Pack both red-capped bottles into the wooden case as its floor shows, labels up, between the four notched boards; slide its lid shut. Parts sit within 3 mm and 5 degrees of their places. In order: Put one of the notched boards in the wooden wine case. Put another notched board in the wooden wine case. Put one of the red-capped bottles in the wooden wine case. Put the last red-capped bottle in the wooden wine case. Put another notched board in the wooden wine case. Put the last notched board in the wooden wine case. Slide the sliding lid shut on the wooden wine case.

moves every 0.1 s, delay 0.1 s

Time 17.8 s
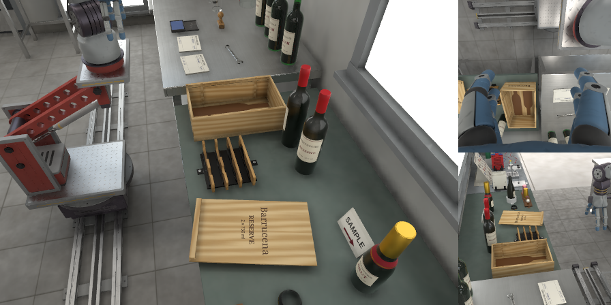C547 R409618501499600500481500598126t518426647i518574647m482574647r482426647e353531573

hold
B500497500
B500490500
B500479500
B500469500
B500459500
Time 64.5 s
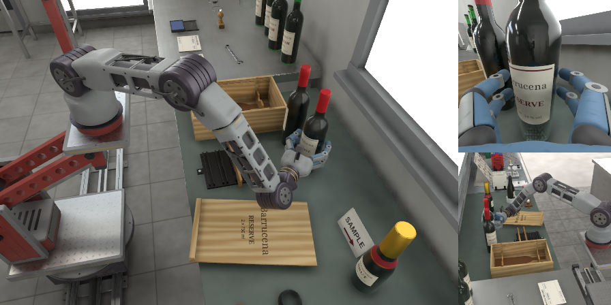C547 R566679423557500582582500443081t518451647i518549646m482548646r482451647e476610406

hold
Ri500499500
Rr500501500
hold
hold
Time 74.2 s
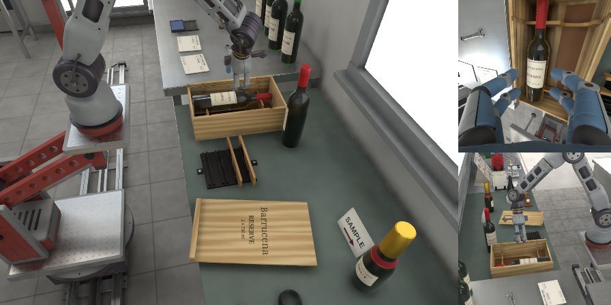C547 R510658487492591541526542413049t519468647i518533647m482533647r482468646e441543461

R536448479493490495500t500501500i500499500m500499500r500500501
R538450478491490495500r500497501
R539453477490490495500
R542457476490489495500
R545461474489489495500
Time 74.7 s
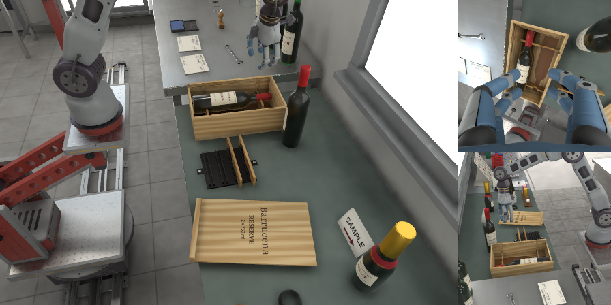C547 R529632475494596526545526414044t519470647i518530646m482530646r482470647e441543459

R548468472488488495500
R550476471488487495500
R548489472489488496500
R542501475490489497500
R528511484493493498500
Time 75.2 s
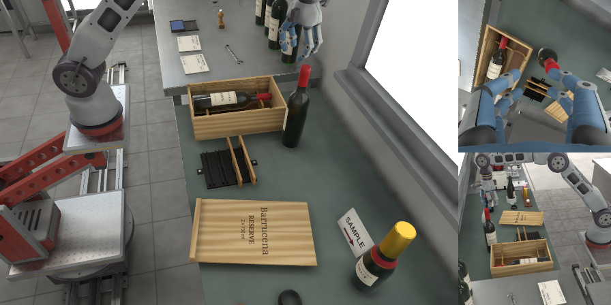C547 R554619459498600505563505423044t519470647i518530646m482530646r482470647e458556458

R514515492497496498500
R504510498
hold
hold
hold
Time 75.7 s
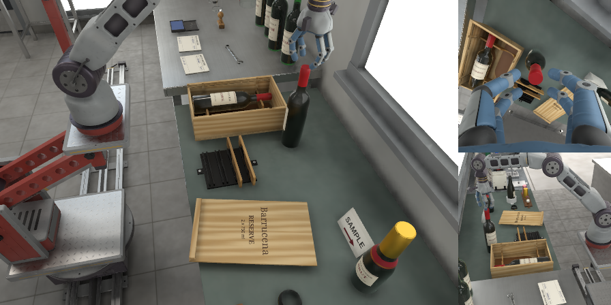C547 R559623456500600501568501426044t519470647i518530646m482530646r482470647e465562458

R499507499499500501500t500502500i500499500m500499500r500502500
R499514498499501501500t500505500i500495500m500495500r500505500
R500523498
R500526498t500505500i500495500r500505500
R500525499499500500500t500501500i500499500m500499500r500502500
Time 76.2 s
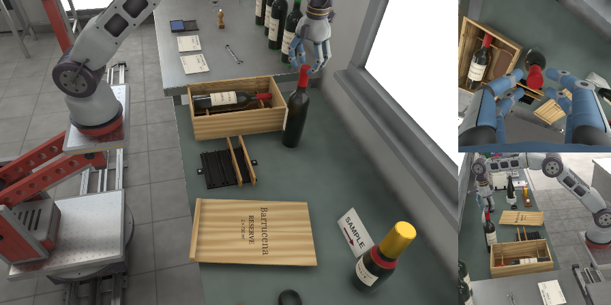C547 R559630455499600500567501426035t519475647i518526646m482526646r482474647e465562458

R499518500t500510497i500487496m500487496r500514496
R500510500t500501500i500499500m500499500r500501500
Rt500503499i500496499m500496499r500504499
R500500500t500496502i500504502m500504502r500495502
hold
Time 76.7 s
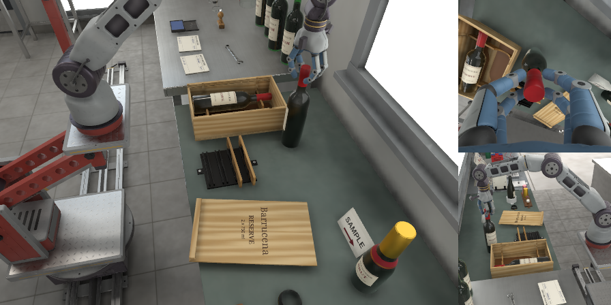C547 R559637455499600499567500426025t519479646i518520645m482521645r482480646e465563458

Rt500500501i500501501m500501501r500500501
Rt500505500i500496500m500497500r500504500
Rt500506500m500496500r500505500
Rt500506500i500495500m500496500r500505500
Rt500505500i500496500m500496500r500505500
Rt500506500i500496500m500496500r500505500
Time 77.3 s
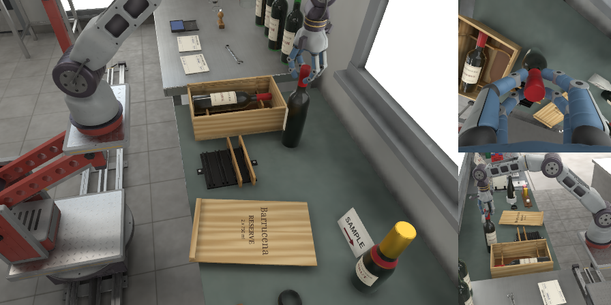C547 R559637455499600499567500426019t519483647i518518646m482519646r482482647e465563458

Rt500505500i500496500m500496500r500505500
Rt500501499i500496500m500496500r500505500
Ri500496500m500496500r500505500
Ri500501500m500496500r500505500
Ri500501500m500496500r500505500
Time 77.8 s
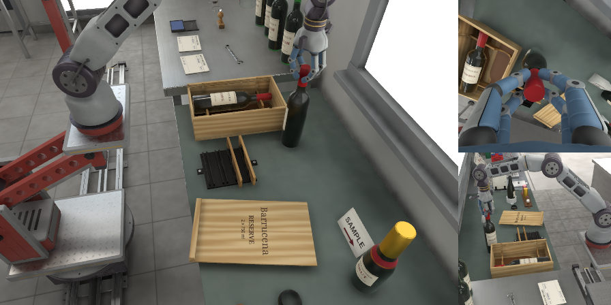C547 R559637455499600499567500426011t519486647i518514647m482514646r482489647e465563458

Rt499500500m500496500r500506500
Rm500496500
Rm500496500
Rm500495500
Rm500495500
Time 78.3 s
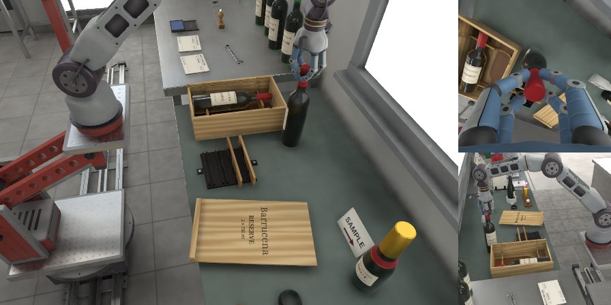C547 R559637455499600499567500426013t518485647i518515647m482509647r482493648e465563458

Rt500509496i500487495m500488494r500515492
Rt500518491i500474487m500477486r500528483
Rt500525487i500466480m500468477r500536475
R500496500500497500500t500517492i500476487m500476485r500528483
R500492500500494500500t499514494i500479489m500479487r500526485
R500490500500487500500t499514493i500477488m500477486r500527483
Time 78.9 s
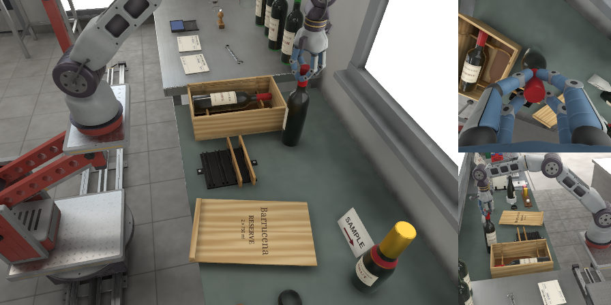C547 R559637455499600499569500428004t519491645i518510645m482505645r482495646e465563458

R500490500500480499500t499516492i500474486m500474484r500530481
R500492500500471499500t499519490i500471483m500471481r500533478
R500494500500464499500t499520489i500470482m500470480r500534477
R500491500500460500500i500469481m500469479r500535476
R500492500500458500500
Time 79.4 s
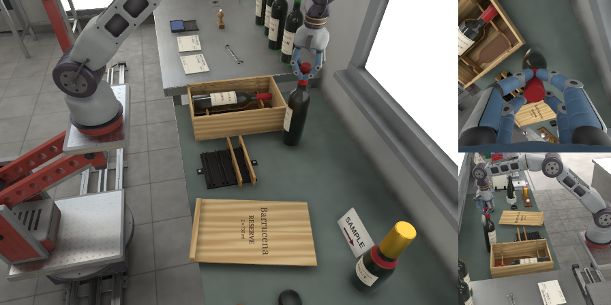C547 R559635455500600499595500468003t519491645i518510645m482505645r482495646e465562458

R500494500500458500500
R499496500500458500500
R499496500500458500500
R500496500500460500500
R500496500500466500500
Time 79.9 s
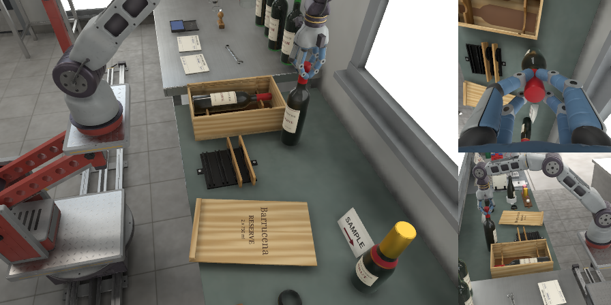C547 R559634455500600499591500542002t519492645i518510645m482505645r482495646e465562458

R499496500500473500500
R499499500500481500500
R500503500500489500500
R500504500500494500500
R499503500500496500500
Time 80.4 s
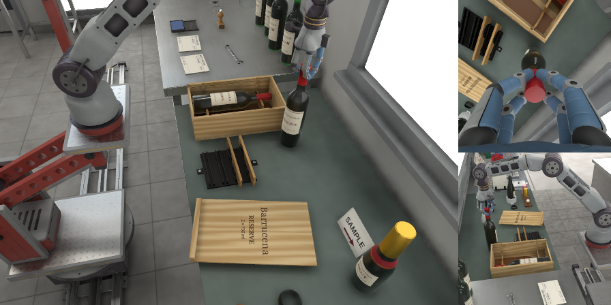C547 R559636455500600499569500572002t519492645i518510645m482505645r482495646e465562458

R499500500
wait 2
R500501500t499514492i500475486m500475484r500528482
R500500500t499491501i500501498m500502498r500500497
R500500500500500500500t499467504i500533503m500536503r500464502
R500499500t499460503i500544501m500549501r500452500
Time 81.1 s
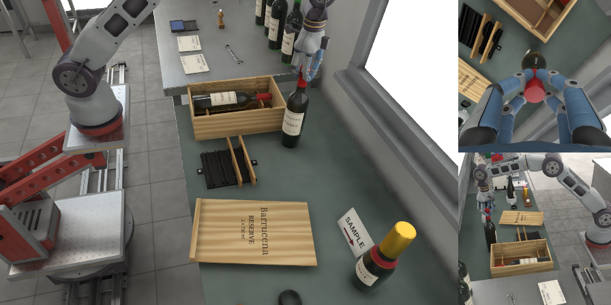C547 R559637455500600499567500574003t519491645i518510645m482505645r482494646e465562458

Rt499457499i500545500m500547500r500447498
R499499500t500478498i500524498m500526498r500472497
Rt500492499i500508499m500509499r500490499
R500498500t500501500r500501500
R500492500
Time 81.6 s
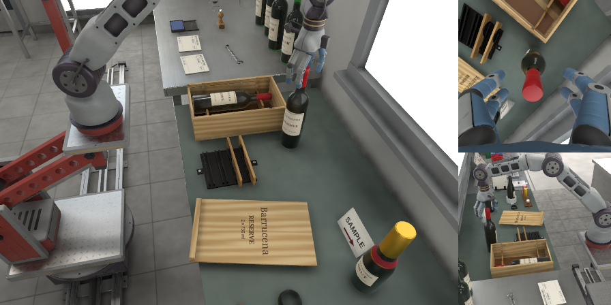C547 R559636455501600499567500574095t518444646i518555646m482554646r482444646e464562458

R500483500r500502500
R500470499502501500500
R500464496506503500500
R498471488516508502500
R497486482527513504500
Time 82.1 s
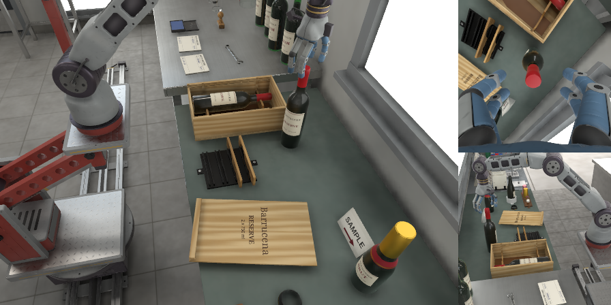C547 R559625455501600503569497573092t518446646i518554646m482554647r482446646e464561457

R496503477533516506500
R496514477535516507500
R496528477535515509500
R496536478535515511500
R496545480535515512500
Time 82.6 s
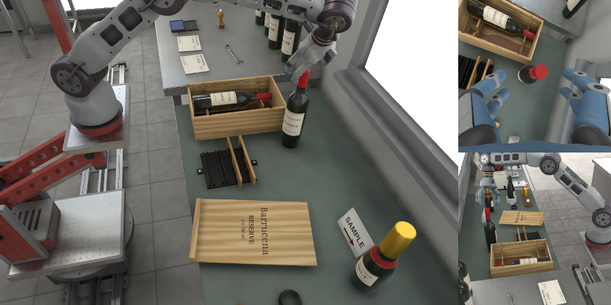C547 R557627446498584555586473543092t518446646i518554646m482554647r482446646e467568437

R497551481534515513500
R496558483534515513500
R496563484533515513500
R496566485531515512500
R496566487528515511500
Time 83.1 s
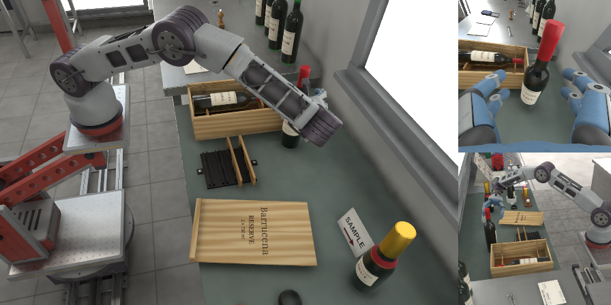C547 R555653438506536593598480502092t518446646i518554646m482554647r482446646e474590417

R497559493524513510500
R499548500518510507500
R501529509511506504500
R503513514505503502500
R503503511
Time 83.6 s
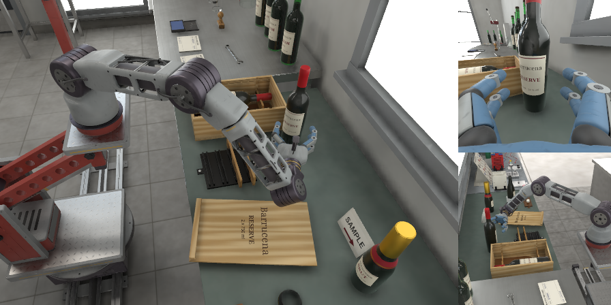C547 R554679436522501597597499478092t518446646i518554646m482554647r482446646e479615409

hold
hold
hold
hold
R501500505t500503500i500496500m500497500r500504500
R502499510500498500500t500505500i500495500m500495500r500505500
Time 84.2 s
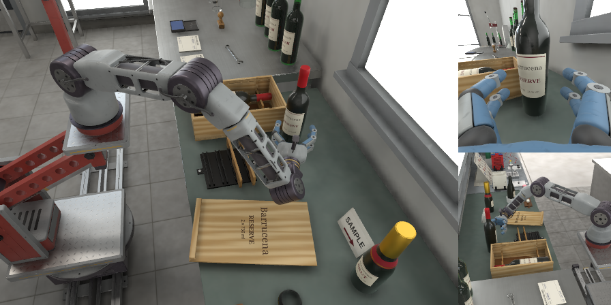C547 R555679438523500597597500477092t518446646i518554646m482554647r482446646e480615410

R503499517500497500500
R504499521500497500500t500502500i500495500m500495500r500506500
R504499525500498500500t500514500i500477499m500478499r500523499
R504499524t500499500i500500501m500499500r500500501
R504500521t500498500i500504500r500495500
